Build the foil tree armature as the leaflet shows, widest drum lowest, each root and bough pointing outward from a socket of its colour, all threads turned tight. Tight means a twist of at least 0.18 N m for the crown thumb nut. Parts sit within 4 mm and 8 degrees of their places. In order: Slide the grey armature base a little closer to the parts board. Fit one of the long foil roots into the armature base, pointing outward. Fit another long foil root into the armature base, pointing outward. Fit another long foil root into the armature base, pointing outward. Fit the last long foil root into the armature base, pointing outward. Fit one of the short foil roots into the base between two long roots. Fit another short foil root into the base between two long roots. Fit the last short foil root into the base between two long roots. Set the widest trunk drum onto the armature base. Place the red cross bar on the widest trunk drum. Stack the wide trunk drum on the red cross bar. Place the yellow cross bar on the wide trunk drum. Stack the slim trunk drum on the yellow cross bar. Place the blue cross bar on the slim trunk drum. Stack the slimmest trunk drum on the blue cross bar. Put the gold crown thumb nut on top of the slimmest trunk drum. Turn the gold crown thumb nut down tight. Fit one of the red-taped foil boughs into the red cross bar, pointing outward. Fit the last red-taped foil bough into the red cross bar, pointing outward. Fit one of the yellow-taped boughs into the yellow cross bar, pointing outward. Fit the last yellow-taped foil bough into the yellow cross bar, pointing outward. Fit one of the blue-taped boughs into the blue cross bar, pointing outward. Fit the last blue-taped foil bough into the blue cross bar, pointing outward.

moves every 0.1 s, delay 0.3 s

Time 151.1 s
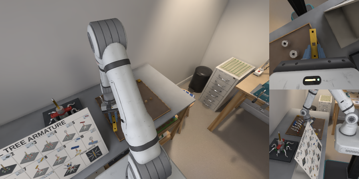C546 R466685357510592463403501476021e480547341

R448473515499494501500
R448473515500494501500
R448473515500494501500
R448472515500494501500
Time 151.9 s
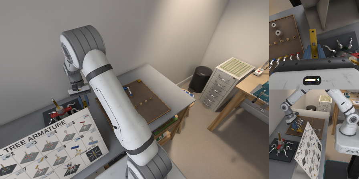C546 R424661369516592464409500459021e464551334

R449473514501494501500
R454475512501494501500
R460480510501494501500
R472490503500495500500
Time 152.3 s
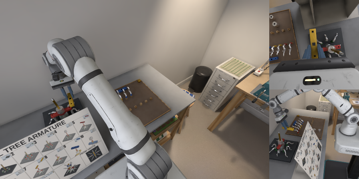C546 R403650374518592467412500452021e455559335

R484499498
R494502497
hold
hold
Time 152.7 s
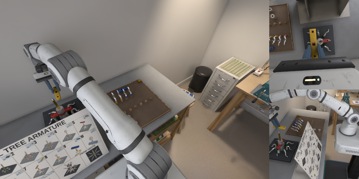C546 R387642378520593469416500445021e445572337

R500500500500499500500
hold
hold
hold
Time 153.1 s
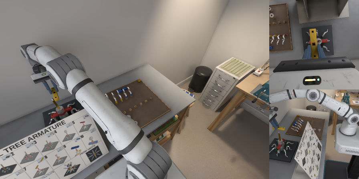C546 R385643377521593469417500445021e444573337

R497500495
R494500490
R492500488
R492501490500500501500
R494501493
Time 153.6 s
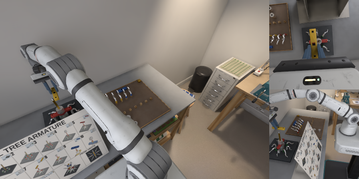C546 R385643376521593469417500444021e444574336

R496502495
R498501496
R500502498
R500503499
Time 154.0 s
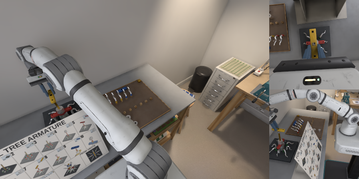C546 R382643372521593469417500444021e442573334

R500505500
R500506500
R500506500
hold
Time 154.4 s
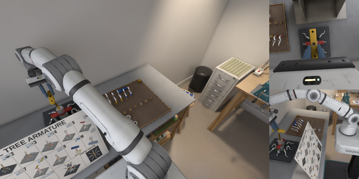C546 R382644371520593469417500444021e442573334

hold
hold
hold
hold
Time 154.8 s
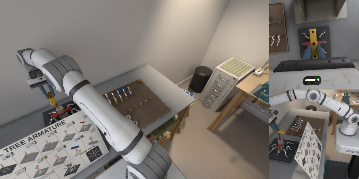C546 R381646371520593469417500444021e442574334

R500504500
R500509500
R501513499
R500515499
R500524500
R500534500
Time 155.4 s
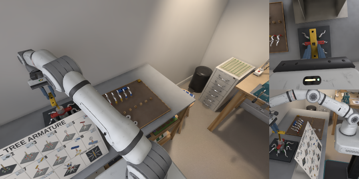C546 R381648371521593469417500444021e442574334

R500539500
R500536500
R500526500
R500517500
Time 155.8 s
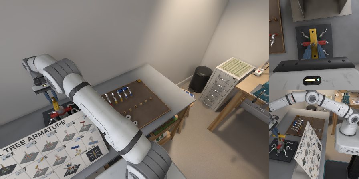C546 R381659371521593469417500444021e440577335

hold
hold
hold
R500501500501500500512
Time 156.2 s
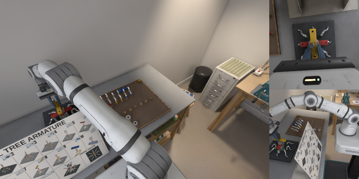C546 R381669371520593469417499444022e439582337

hold
hold
hold
R500495500
R499487502
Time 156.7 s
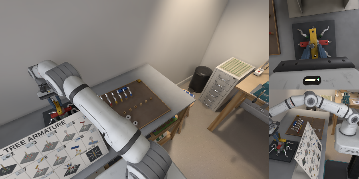C546 R381670372521593469417500444033e438582337

R497481505
R497481509500503501500
R501485514500505502500
R507489521500506503500
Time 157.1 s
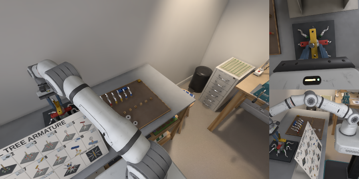C546 R381667372521593470417500444034e439581336

R518494521500505502500
R530500516499504501500
R542505509499503500500
R552507502498502499500
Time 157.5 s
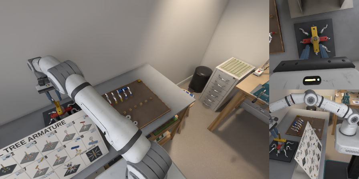C546 R381662376517593469415498448034e441581339

R556510497498501498500
R557511494497500497500
R556511492497500497517
R556511491
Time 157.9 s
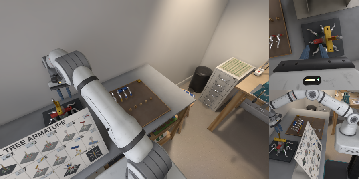C546 R397663382515593466412497453034e449572342

R556512491498499498500
R556512490498499498500
R555512490498500498500
R555511490498500498500
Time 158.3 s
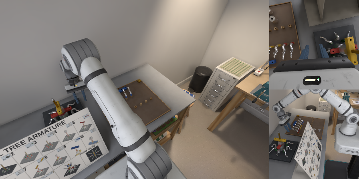C546 R419667379517591463412498453040e459562342

R556511490498500498500
R556512490498499498500
R555512489498500498500
R555512489
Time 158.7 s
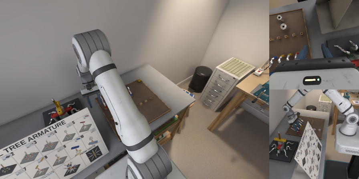C546 R442672376519590461412498453051e469556343

R555512489499500498500
R555513489499499498500
R552513490498499498500
R546513491
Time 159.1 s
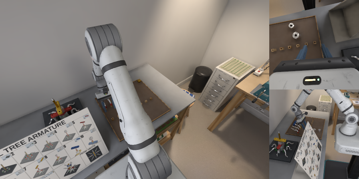C546 R464678371521588458412499453051e478552345

R534514493
R520516495
R508513498
R503507500
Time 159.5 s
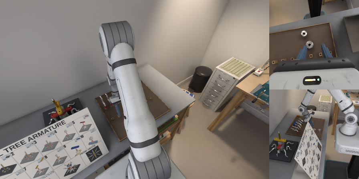C546 R485683368523587456412499452051e487552349

hold
hold
hold
hold
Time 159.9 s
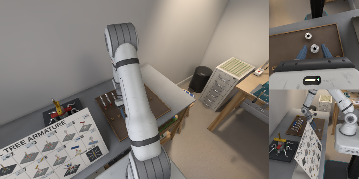C546 R491688366524587457412500452051e490554351

R498504501
R497509501499501500500
R498514501
R499515502
R500513501
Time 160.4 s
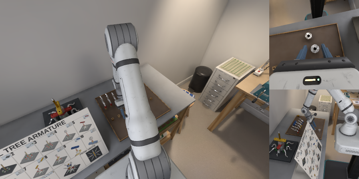C546 R490688367524587457412500452051e489554352

R500510500
R500507500
R500504500
hold
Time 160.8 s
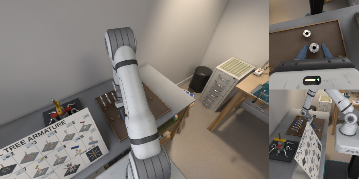C546 R490694367523586455412499453051e488559356

hold
R500500500500500499496
hold
R500500500500500500500
